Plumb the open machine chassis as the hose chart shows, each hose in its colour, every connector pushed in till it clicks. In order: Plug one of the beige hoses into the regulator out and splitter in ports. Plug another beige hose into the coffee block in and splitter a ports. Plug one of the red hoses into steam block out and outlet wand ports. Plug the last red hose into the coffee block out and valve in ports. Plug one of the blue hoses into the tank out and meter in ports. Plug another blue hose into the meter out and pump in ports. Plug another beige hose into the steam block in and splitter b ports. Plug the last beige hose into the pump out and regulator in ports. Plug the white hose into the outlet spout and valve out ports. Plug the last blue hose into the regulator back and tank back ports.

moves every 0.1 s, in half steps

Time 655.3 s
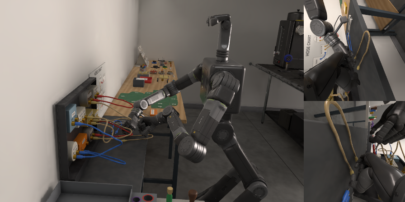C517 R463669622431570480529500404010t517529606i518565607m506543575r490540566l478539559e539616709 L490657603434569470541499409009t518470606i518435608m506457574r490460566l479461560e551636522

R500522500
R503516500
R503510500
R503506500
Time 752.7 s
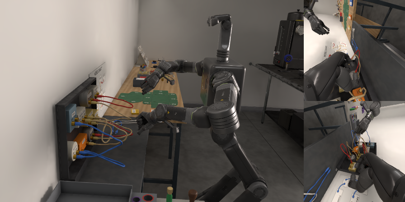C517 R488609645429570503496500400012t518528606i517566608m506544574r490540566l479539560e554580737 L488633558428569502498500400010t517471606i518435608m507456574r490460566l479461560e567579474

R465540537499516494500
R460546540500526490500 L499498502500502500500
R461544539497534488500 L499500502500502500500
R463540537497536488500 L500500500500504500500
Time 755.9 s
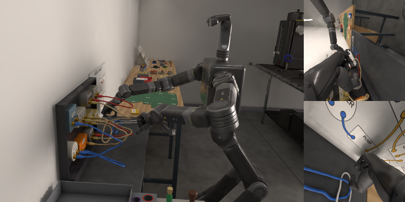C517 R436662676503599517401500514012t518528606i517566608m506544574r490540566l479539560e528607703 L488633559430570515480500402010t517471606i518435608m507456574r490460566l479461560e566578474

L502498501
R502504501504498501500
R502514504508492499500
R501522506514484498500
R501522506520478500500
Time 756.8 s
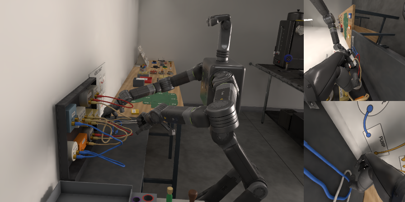C517 R436668677497592538400500491012t518528606i517566608m506544574r490540566l479539560e528607702 L488633558430570515480500402010t517471606i518435608m507456574r490460566l479461560e566578474

R503512500515484504500
R503510502510488503500
R502510501507492500500
R502512501504496501500
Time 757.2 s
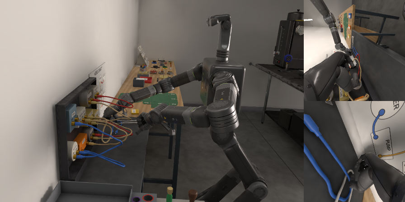C517 R435671677491589546402500481012t518528606i517566608m506544574r490540566l479539560e528608701 L488633558430570515480500402010t517471606i518435608m507456574r490460566l479461560e566578474

R502510501t499500500
hold
hold
Rt501502500i500497500
Rt501505500i501495500
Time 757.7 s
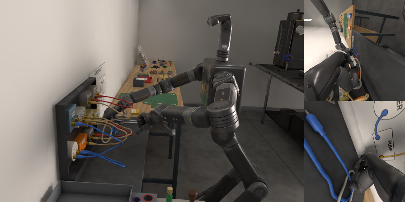C517 R435672677491588546402500481011t517528606i517566608m506544574r490540566l479539560e528608701 L488633558430570515480500402010t517471606i518435608m507456574r490460566l479461560e566578474

Ri501495500
Ri501495500
Ri500495500
Ri500495500
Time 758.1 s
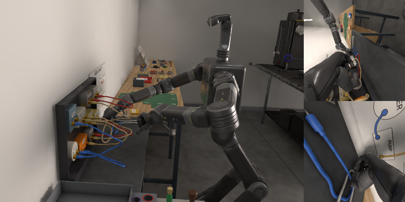C517 R435672677491588546402500481005t516532606i518560608m506544574r490540566l479539560e528608701 L488633558430570515480500402010t517471606i518435608m507456574r490460566l479461560e566578474

Rt501503500i500495500
Rt501504500i500495500
Rt501504500i501495500
Rt501504500i501495500
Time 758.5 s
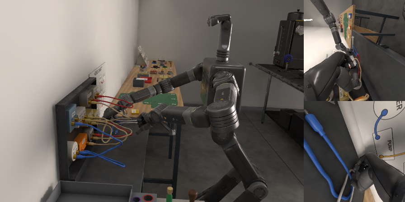C517 R435671677491588546402500481000t516534606i519555608m506544574r490540566l479539560e528608701 L488633558430570515480500402010t517471606i518435608m507456574r490460566l479461560e566578474

Rt501504500i501495499
Rt501504500i500495499
R503502502t501504500i500495499
R504490501t501501499i500499499
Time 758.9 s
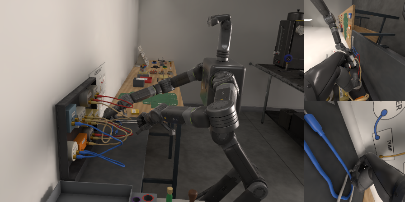C517 R435671677490588546402500480000t516536608i519552609m506544574r490540566l479539560e528608701 L488633558430570515480500402010t517471606i518435608m507456574r490460566l479461560e566578474

R506476502t502508495i502493495m500500499r500500499l500500498
R510458503t503514492i503488492m500500497r500500497
R520444503497500500500t502511494i501490494l501500497
R532428507493500502500t501509495i500492495m501500497r500500497
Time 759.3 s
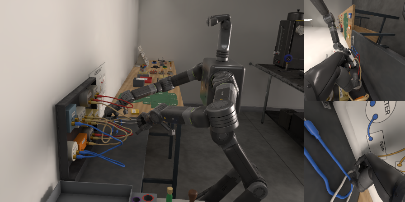C517 R437664677491588546402500481000t517536607i520552608m506544571r490540564l479539558e529606705 L488633558430570515480500402010t517471606i518435608m507456574r490460566l479461560e566578474

R543418509492502504500m501500497r500500497l501501497e523468557
R550416510490502503500t501510495m500500497r500500497
R554416510489502502500t500512494i497492495m500500497r500500497l500500498
R556418512488502503500t500513493i497491494m500500497r500500497l500500498
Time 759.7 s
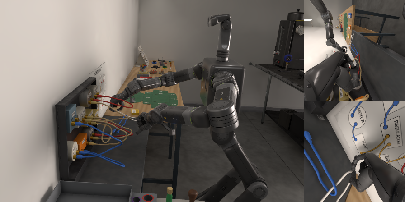C517 R447648679489591540402496482000t519536607i523551608m506544568r491540560l479540555e535600717 L488633559430570515480500402010t517471606i518435608m507456574r490460566l479461560e566578474

R558416513488502503500t501515491i499489492m500500497l500500498
R560418512488502503500t502516490i502486490m500500497r499501498l500501498
R562418511488502503500t503517489i503485489
R562420511489502502500m500501498r500501499l500501499
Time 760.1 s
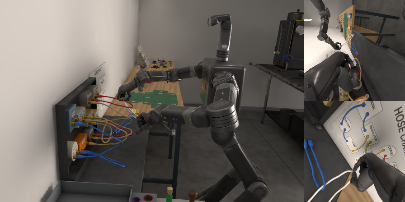C517 R459631681486594532402491483000t517537607i519551608m507544564r490541557l479541552e543594727 L488633559430570515480500402010t517471606i518435608m507456574r490460566l479461560e566578474

R562422511489502502500i503485489r500501499l500501499
R557430510492502501500e534460535
R550438510494500501500r500501499e530462530
R537452507r500502499e521476518
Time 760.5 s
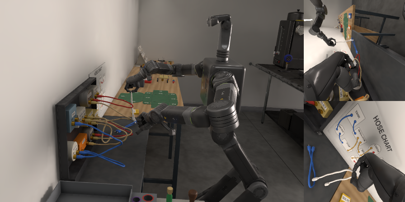C517 R470617682485595527402489485000t517537607i519551608m507545563r490542556l478542551e550587734 L488633559430570515480500402010t517471606i518435608m507456574r490460566l479461560e566578474

R526466505t503516490i503486490
R513482502t502511494i502490494l500500499
Rt502509495i502492495
hold
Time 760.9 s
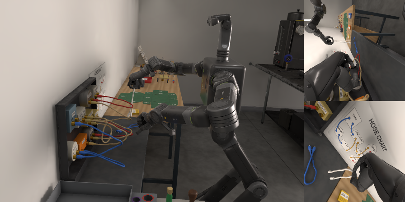C517 R474613683485595527402489485000t516537607i519551608m507545563r490543556l478542551e552585736 L488633559430570514480500402010t517471606i518435608m507456574r490460566l479461560e566578474

hold
hold
hold
hold
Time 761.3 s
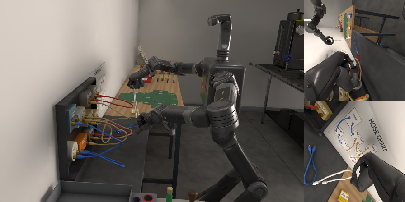C517 R474613683485595527402489485000t516537607i519551608m507545563r490543556l478542550e552585735 L488633559430570515480500402010t517471606i518435608m507456574r490460566l479461560e566578474

hold
hold
hold
hold
